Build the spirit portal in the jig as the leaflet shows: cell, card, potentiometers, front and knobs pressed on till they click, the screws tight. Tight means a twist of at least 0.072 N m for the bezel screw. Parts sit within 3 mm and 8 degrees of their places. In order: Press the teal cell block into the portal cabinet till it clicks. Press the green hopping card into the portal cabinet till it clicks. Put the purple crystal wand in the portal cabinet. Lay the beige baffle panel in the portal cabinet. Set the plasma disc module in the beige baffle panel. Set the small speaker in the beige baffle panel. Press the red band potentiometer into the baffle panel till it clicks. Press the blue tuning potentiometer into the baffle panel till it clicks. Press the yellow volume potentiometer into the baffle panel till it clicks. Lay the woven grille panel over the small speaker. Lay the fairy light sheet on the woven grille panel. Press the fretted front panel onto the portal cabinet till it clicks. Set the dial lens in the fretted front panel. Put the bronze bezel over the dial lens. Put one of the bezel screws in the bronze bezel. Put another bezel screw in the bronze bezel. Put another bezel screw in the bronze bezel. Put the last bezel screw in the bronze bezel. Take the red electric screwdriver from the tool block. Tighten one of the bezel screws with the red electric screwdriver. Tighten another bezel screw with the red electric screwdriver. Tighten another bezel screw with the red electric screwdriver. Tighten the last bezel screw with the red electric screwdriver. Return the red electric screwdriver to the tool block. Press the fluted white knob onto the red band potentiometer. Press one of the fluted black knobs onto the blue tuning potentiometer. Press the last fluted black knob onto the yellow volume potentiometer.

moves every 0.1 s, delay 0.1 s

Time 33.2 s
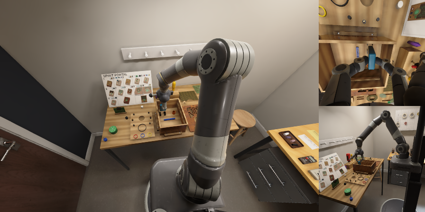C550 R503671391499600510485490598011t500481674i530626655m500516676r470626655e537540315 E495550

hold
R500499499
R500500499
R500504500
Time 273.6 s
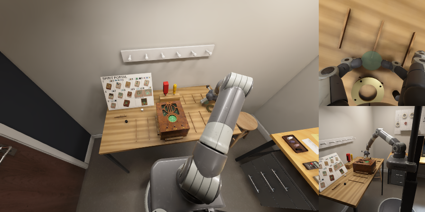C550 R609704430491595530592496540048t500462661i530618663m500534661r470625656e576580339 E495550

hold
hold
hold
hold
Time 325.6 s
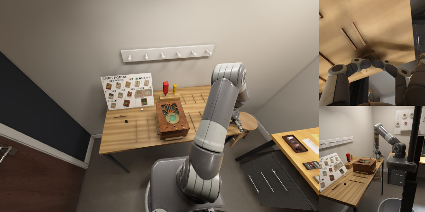C550 R626700366498599487593497464001t500486659i530624657m500511661r470625657e562567338 E495550

Rt500502497i500493506m500495496r500495504
Rr500492507
Rt500503498i500492506m500494497r500492507
Ri500492506r500492506
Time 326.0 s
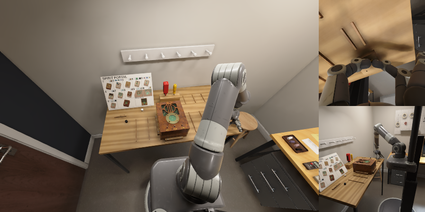C550 R626701366498599487593497464001t500486658i530619662m500510660r470619662e562567338 E495550

Ri500492506m500495498r500494505
Rt500504498i500492505r500495503
Ri500492505r500495504
R500497500i500493504
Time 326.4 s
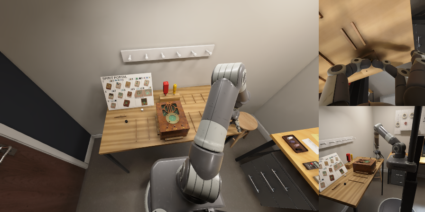C550 R626701366498599487593497464001t500486658i530609669m500510660r470612668e562567338 E495550

R500491500i500492504r500495503
R499483500r500499500
R498477500
R491474500499498500500r500498501
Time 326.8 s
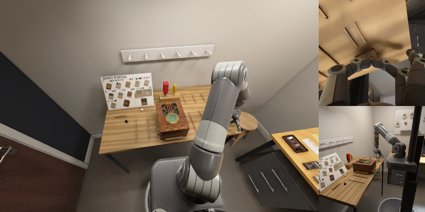C550 R626695366498599487593497464001t500486658i530601673m500510660r470607670e561565337 E495550

R480473501499496500500r500495503
R467474502500495500500
R455477502500494500500
R447480502499492500500
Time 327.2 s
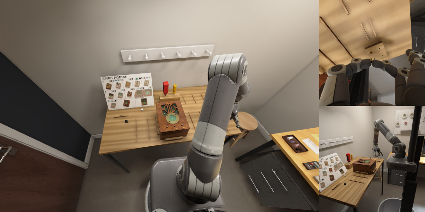C550 R615684366499599487595497470001t500486658i530600673m500510660r470604672e553556332 E495550

R443482503499491500500
R441483503499491500500r500498501
R440484502499491501500
R440484503499491501500
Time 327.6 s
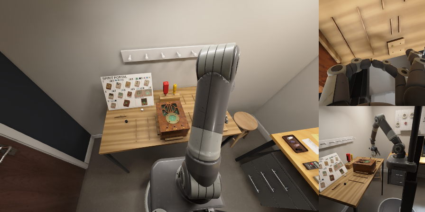C550 R590676367502599487598496483001t500486658i530600673m500510660r470602673e538545323 E495550

R440485503500491500500
R439486503500491500500
R440486502499491501500
R441487503499491501500
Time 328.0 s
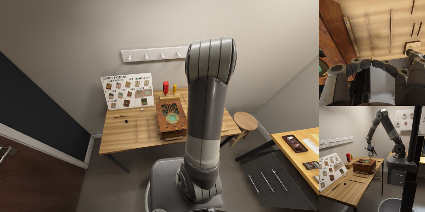C550 R563669368504599487600495497001t500486658i530600673m500510660r470602673e527538311 E495550

R443488503499492501500
R447490502499492501500
R453493502500493501500
R461497502500494501500
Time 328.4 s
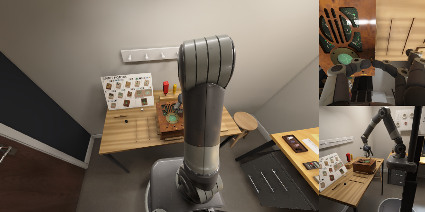C550 R539664369505599487599496510001t500486658i530600673m500510660r470602673e520534303 E495550

R469503502500495500500
R479508501500497500500
R489511500
R497509500
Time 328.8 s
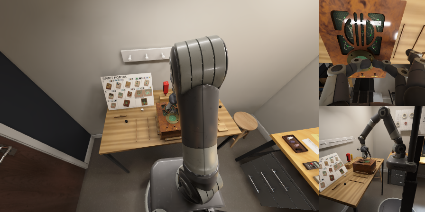C550 R527666369507599488599495516001t500486658i530600673m500510660r470602673e516534302 E495550

hold
hold
hold
R500500500
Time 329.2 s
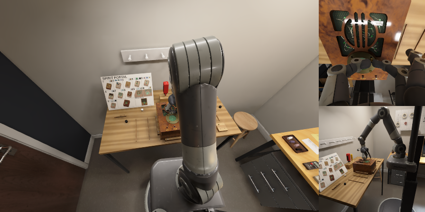C550 R527668369506599488599496516001t500486658i530600673m500510660r470602673e515535303 E495550

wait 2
R500501500500499501500
R500502500
R500504500500500501500
R500505500
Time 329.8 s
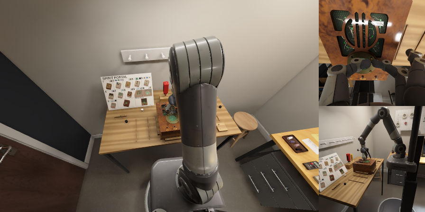C550 R527668369505599488599497516001t500486658i530600673m500510660r470602673e515535303 E495550

R500504500
R500503500
R500503500
R500503500
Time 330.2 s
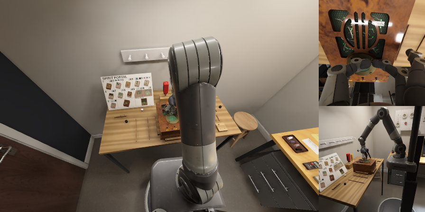C550 R526670369505599488599497516001t500486658i530600673m500510660r470602673e515536305 E495550

R500502500
hold
hold
Rt500503499m500496498r500499500
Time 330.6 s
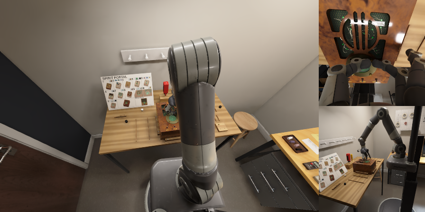C550 R526671369505599488599497516001t500486658i530600673m500510660r470600674e515536305 E495550

Rt500501499m500498499
Rt500499500m500501500r500501500
Rt500497500m500502500r500501500
Rt500496500m500504500
Rt500495500i500508496m500507500r500507496
Ri500514492r500514491
Ri500515490r500518488
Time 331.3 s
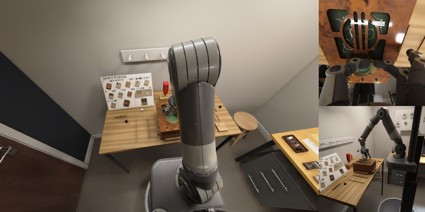C550 R526671369505599488599497516010t500482658i530604672m500515660r470605672e515536305 E495550

Ri500514490r500512491
Ri500511492r500510492
R500499500r500506495
R500494500i500505496r500505496
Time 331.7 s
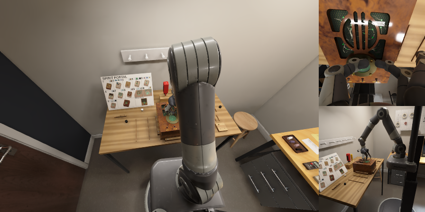C550 R526671369505599488599497516014t500481658i530621660m500518660r470621660e515536305 E495550

R500488500
R500485500
R500485500i500501499r500501499
R500490500
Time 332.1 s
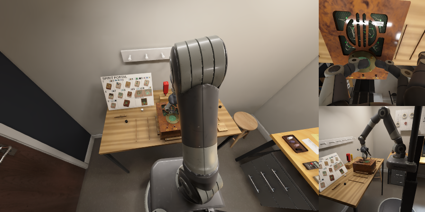C550 R526666370505599488599497516014t500480658i530624657m500518660r470624658e516535303 E495550

hold
hold
Rr500502498
hold
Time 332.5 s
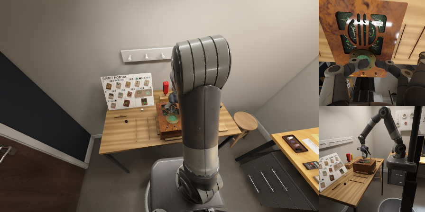C550 R526664369505599488599497516014t500480658i530624657m500518660r470623659e516534301 E495550

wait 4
R510501499
R521504499
R531506498
R538508497
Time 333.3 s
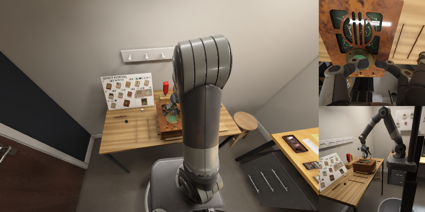C550 R531665369505599488599497516014t500480658i530624657m500518660r470623659e518534302 E495550

R547509497
R554511497
R558513497
R559514497
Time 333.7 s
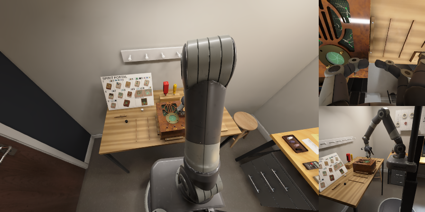C550 R551669368504599488599498516014t500480658i530624657m500518660r470623659e523535307 E495550

R559514496500500499500
R559515496
R559517496
R559518496
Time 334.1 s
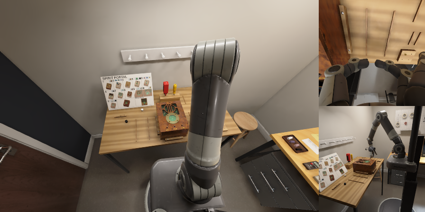C550 R577676367504599487599498516014t500480658i530624657m500518660r470623659e532540316 E495550

R557518497
R553518497
R546518497
R539518497
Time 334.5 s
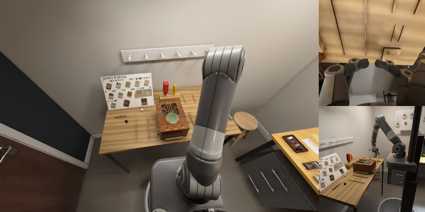C550 R602684365504599487599498516014t500480658i530624657m500518660r470623659e545548325 E495550

R530518498501500498500
R522518499
R512516499
R505513500
